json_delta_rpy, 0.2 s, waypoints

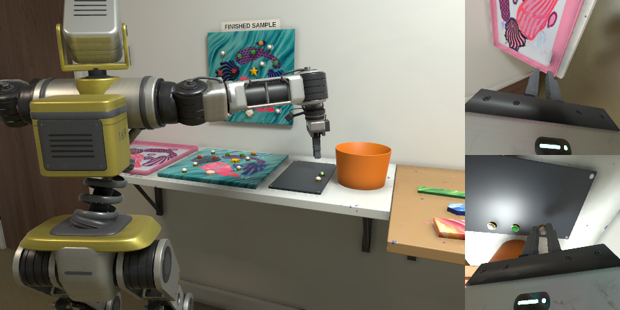R 417 -571 63, 0 -9 -100, 100 1 0, 16. L 444 282 131, 54 -20 -82, -77 28 -57, 14. Base. Camera -869 -394 416, 96 8 -27, 8 -100 -2

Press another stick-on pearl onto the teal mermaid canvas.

{"right": {"position": {"x": 29.6, "y": 45.0, "z": 4.3}, "rotation": {"roll": 0.1, "pitch": 0.0, "yaw": -0.1}, "grip": 0.00}, "left": {"position": {"x": 0.2, "y": 0.1, "z": 0.2}}}
